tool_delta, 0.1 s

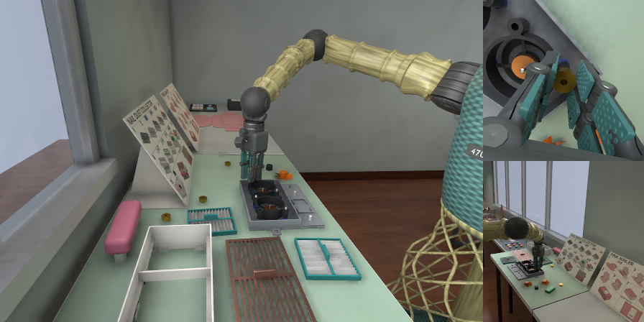R 45 358 799, 0 100 1, -60 -1 80, 21. Base. Camera 426, 1 36 93, 100 -4 0

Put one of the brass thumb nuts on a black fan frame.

R500501497500500500496 B500500500
